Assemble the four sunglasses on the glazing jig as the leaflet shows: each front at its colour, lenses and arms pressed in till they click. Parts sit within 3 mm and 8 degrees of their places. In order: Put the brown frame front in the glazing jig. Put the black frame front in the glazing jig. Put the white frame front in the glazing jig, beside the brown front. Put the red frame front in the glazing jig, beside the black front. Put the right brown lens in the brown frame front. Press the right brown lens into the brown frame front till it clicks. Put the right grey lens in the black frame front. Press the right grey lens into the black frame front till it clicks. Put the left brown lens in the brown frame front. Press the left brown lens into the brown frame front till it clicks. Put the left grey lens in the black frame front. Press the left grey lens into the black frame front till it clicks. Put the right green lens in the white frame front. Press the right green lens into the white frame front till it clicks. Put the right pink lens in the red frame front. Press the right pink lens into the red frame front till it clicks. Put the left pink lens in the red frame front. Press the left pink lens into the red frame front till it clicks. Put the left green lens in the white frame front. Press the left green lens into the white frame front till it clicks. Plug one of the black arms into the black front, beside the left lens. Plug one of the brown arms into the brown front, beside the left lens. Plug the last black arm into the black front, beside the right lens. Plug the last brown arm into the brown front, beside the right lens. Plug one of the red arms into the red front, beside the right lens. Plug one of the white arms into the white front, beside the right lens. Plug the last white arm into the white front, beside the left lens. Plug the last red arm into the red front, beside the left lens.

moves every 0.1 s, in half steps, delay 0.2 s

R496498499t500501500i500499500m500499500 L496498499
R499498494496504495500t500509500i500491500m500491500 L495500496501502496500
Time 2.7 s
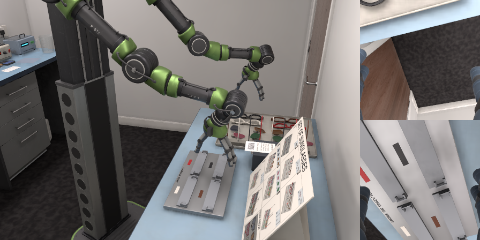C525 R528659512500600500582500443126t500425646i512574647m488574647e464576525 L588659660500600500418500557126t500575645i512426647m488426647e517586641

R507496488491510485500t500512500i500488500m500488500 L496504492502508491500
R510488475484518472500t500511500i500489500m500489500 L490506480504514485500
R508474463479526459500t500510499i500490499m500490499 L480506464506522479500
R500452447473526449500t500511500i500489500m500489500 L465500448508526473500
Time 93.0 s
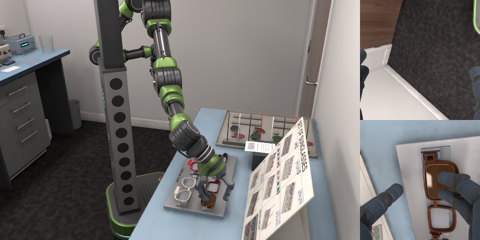C525 R526668467515599496406516529052t500466646i512535647m488535647e486603559 L478676744554584500416553494126t500575645i512426647m488426647e379620724

R461468604487472500500i500499499
R452476637486468502500
R455484660488464503500i500499500
R459490671489464504500
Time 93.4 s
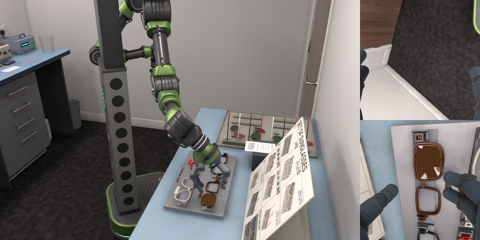C525 R521663480516598491403517516057t500463646i512537646m488537646e482619573 L478676744553584500416553494126t500575645i512426647m488426647e380620723

R469492675489462504500
R477494677491462505500
R489496678491462505500
R499498678494462505500
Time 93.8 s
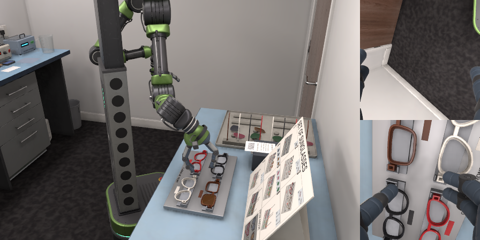C525 R515661507516598487401516495057t500463646i512537647m488537646e478634595 L478676744553584500416553494126t500575645i512426647m488426647e379620724

R512500678495462506500
R521502675496462505500
R533502674498462506500
R542504671501462506500
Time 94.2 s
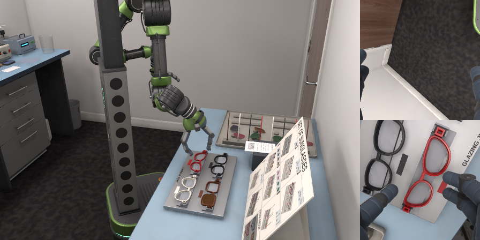C525 R516661535516598486404512474057t500463646i512537647m488537646e476641617 L478676744553584500416553494126t500575645i512426647m488426647e379620724

R553504667502462507500
R563506664504462505500
R575506659505462506500
R586508654505462506500
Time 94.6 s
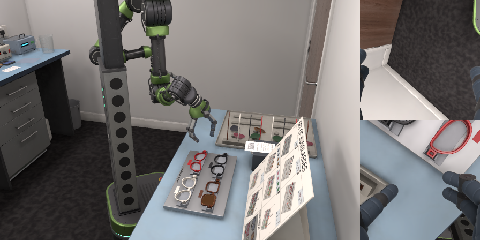C525 R524662562515598489411508455057t500463646i512537647m488537646e473642634 L478676745554584500416553494126t500575645i512426647m488426647e379620724

R596508647507460508500
R607510640507460510500
R617512630507460513500
R623514620506460515500
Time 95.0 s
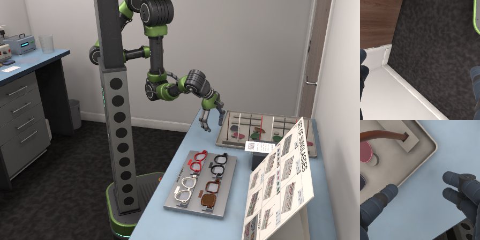C525 R538663585512599494422505438057t500463646i512537647m488537646e469642640 L478676745554584500416553493126t500575645i512426647m488426647e379620724

R619520591508460516500
R605526561505462516500
R571528519504474511500
R535526491502484507500
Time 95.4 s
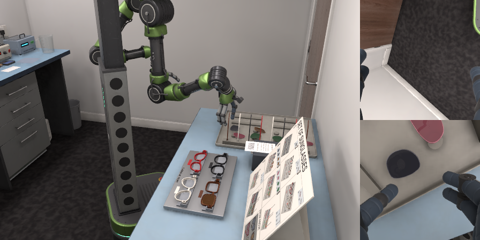C525 R556666601503600498437501422057t500463646i512536647m488537646e477642632 L478676745554584500416553493126t500575645i512426647m488426647e379620724

R509516482
hold
hold
R498500499
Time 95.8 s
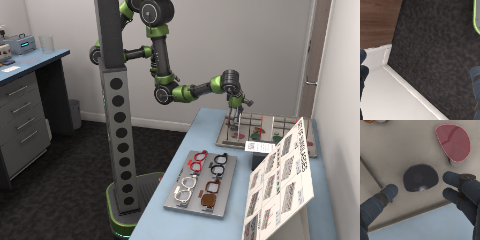C525 R561669600500600499442500418057t500463646i512536647m488537646e482642629 L478676745553585500416553493126t500575645i512426647m488426647e379620724

hold
hold
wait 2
R498500499
hold
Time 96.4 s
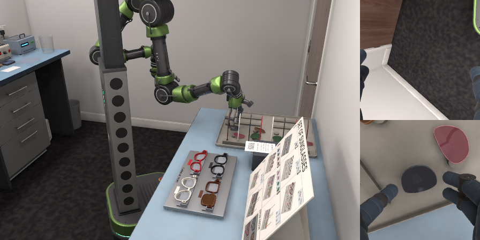C525 R561670599500600499443500418057t500463646i512536647m488537646e482642629 L478676745553584500416553493126t500575645i512426647m488426647e379620724

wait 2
R502506501
R502514504502502501500
R502522504
R502526504
R502524501501500498500
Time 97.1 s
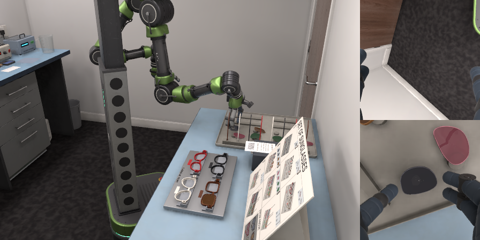C525 R561671599500600500442500418057t500463646i512536647m488537646e482642629 L478676745553584500416553493126t500575645i512426647m488426647e379620724

R500520503
R499512502
hold
hold
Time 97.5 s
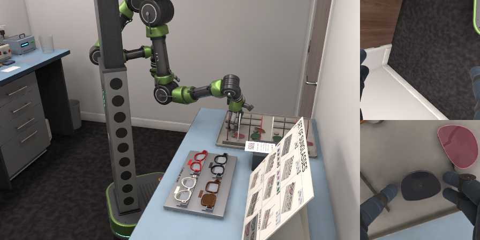C525 R561675600500600501442500419057t500463646i512536647m488537646e481642629 L478676745553585500416553493126t500575645i512426647m488426647e379620724

hold
Rt500504500i500496500m500496500
Rt500505500i500495500m500495500
Rt500505500i500495500m500495500
Rt500505500i500495500m500495500
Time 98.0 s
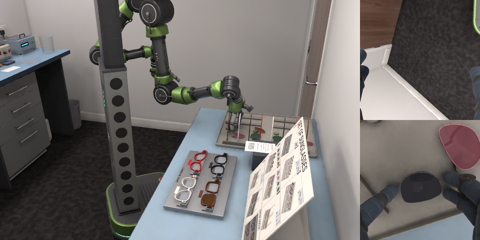C525 R561675600500600501442501419054t500464646i512535647m488535646e481642629 L478676745553584500416553493126t500575645i512426647m488426647e379620724

Rt500500499i500495500m500501500
Rt500503499i500499500m500499500
Rt500506498i500498499m500496499
Rt500506499
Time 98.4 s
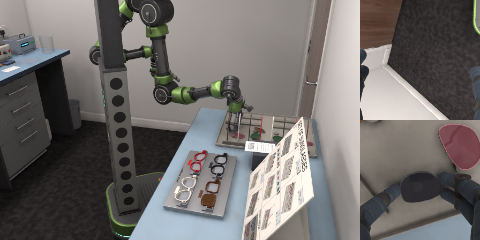C525 R561675600500600501442501419049t500466646i512531647m488534647e481642629 L478676745553584500416553493126t500575645i512426647m488426647e379620724

Ri500497499
R500494500
R500488500
R500476500
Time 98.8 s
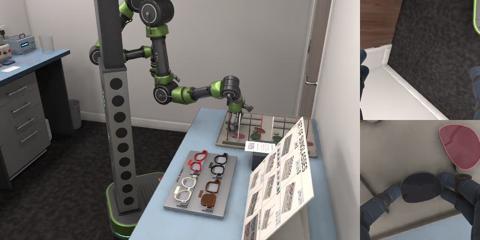C525 R561675600500600501442501419048t500468645i512532646m488533646e481642629 L478676745553584500416553493126t500575645i512426647m488426647e379620724

R499468502
R499472502
hold
hold
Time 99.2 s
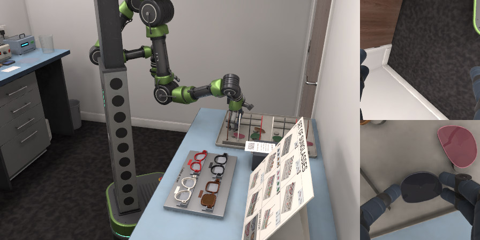C525 R561672600500600501442501419048t500468645i512532646m488533646e482642629 L478676745553584500416553493126t500575645i512426647m488426647e379620724

R498496499
hold
hold
R505490516
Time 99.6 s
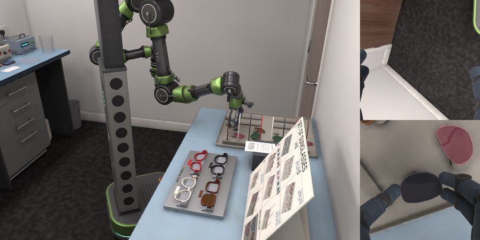C525 R561670600500600501442501418048t500468645i512532646m488533646e482642629 L478676745553584500416553493126t500575645i512426647m488426647e379620724

R510478530498498499500
R513458533486490489500
R513442520470480477500
R511426496454468465500
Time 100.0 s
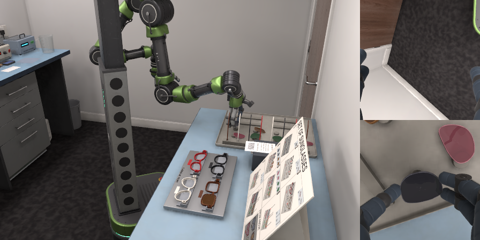C525 R562668602501600500442500418048t500468645i512532646m488533646e482642629 L478676745553584500416553493126t500575645i512426647m488426647e379620724

R508416470442460460500
R505410451434454462500
R502410438430450466500
R501414430426448471500
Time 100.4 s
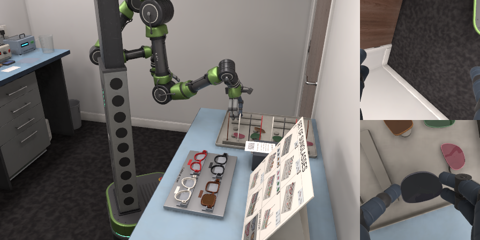C525 R565657601521595477456488411048t500468645i512532646m488533646e477642632 L478677745553585500416553493126t500575645i512426647m488426647e379620724

R497422425425446475500
R493430421425446483500
R489436419425446490500
R486442416424444497500
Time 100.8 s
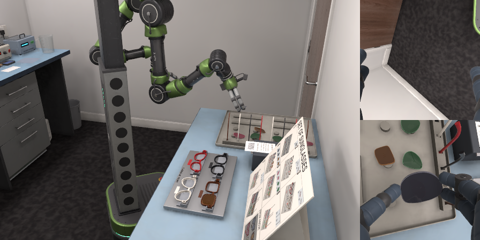C525 R566643589546575452478457412048t500468645i512532646m488533646e473642634 L478676745553585500416553493126t500575645i512426647m488426647e379620724

R483450414422444503500
R480460411424442510500
R478466410425442515500
R476474410429442524500
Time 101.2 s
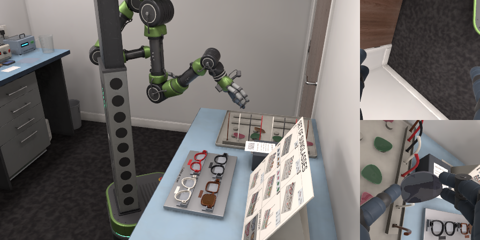C525 R564634575564551443501425434048t500468645i512532646m488533646e472642635 L478676745554584500416553493126t500575645i512426647m488426647e379620724

R473482411431442530500
R468492410435442536500
R467500409437440542500
R464506409443440547500
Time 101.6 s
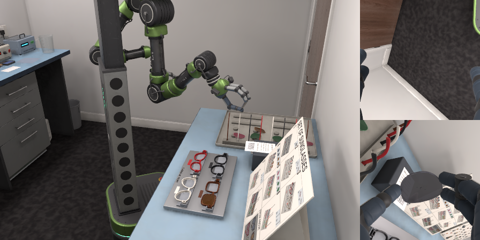C525 R560629560577538449527408473048t500468645i512532646m488533646e474642633 L478676745554584500416553493126t500575645i512426647m488426647e379620724

R461514412447442553500
R459522413452442556500
R457528414455442561500
R455536417463442565500
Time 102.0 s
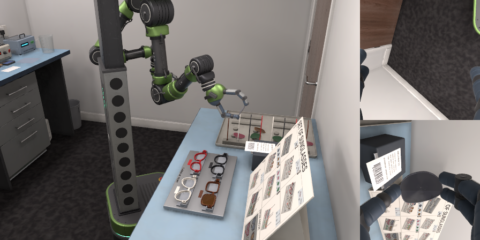C525 R555630546582544463552416515048t500468645i512532646m488533646e479642625 L478676745554584500416553493126t500575645i512426647m488426647e379620724

R455542420468442568500
R453550423474442570500
R453558426478444574500
R454564429483444575500
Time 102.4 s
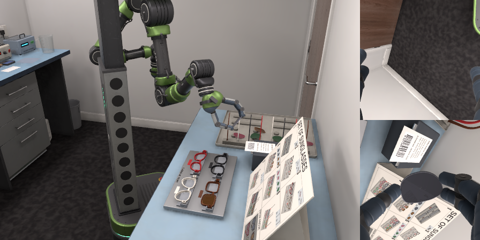C525 R548637532572565477566444550048t500468645i512532646m488533646e485639614 L478676744554584500416553493126t500575645i512426647m488426647e379620724

R453570433489444577500
R453576436493444578500
R456578443499446577500
R461578452504450574500
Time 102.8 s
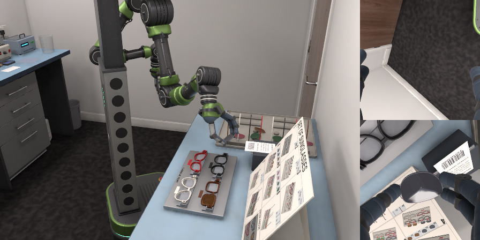C525 R540648521545588489562477575048t500468645i512532646m488533646e490636605 L478676744554584500416553494126t500575645i512426647m488426647e379620724

R468572463506456568500
R480562477505468549500
R489548489502480530500
R492532497
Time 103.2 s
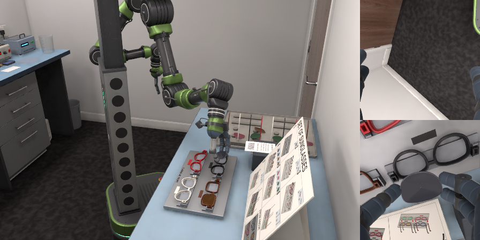C525 R533661513509600499545497589048t500468645i512532646m488533646e495633599 L478676744554584500416553494126t500575645i512426647m488426647e379620724

hold
hold
hold
hold
